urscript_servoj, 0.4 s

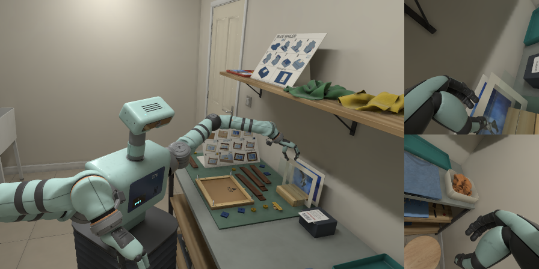R joints 65 119 -31 123 128 -80 57, 408 -357 1154, 0 0 -100, 100 3 0, 33, tips 13 17 105, 20 62 105, 6 62 105. L joints 84 115 -85 77 121 -39 7, 479 685 1084, 24 12 -96, -92 -29 -27, 24, tips 13 -21 104, 20 -58 105, 5 -58 106. Torso joints 218. Base. Camera 756 -665 1635, -50 80 -33, 84 54 5
servoj([1.1295, 2.0815, -0.5354, 2.1454, 2.2309, -1.3883, 0.9955]) # right
rq_move(151) # right
set_thumb([0.013, 0.017, 0.105]) # right
set_index([0.020, 0.062, 0.105]) # right
set_middle([0.006, 0.062, 0.105]) # right
servoj([1.4581, 2.0046, -1.4868, 1.3445, 2.1047, -0.6809, 0.1239]) # left
rq_move(180) # left
set_thumb([0.013, -0.021, 0.104]) # left
set_index([0.020, -0.058, 0.105]) # left
set_middle([0.005, -0.058, 0.106]) # left
set_torso([0.218])
set_base([0.000, 0.000, 0.0000])

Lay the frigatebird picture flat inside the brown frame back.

servoj([1.1299, 2.0826, -0.5359, 2.1456, 2.2319, -1.3880, 0.9949]) # right
rq_move(152) # right
set_thumb([0.013, 0.017, 0.104]) # right
set_middle([0.006, 0.061, 0.105]) # right
servoj([1.4975, 1.7733, -1.3917, 0.9895, 1.7791, -0.7740, 0.4925]) # left
rq_move(179) # left
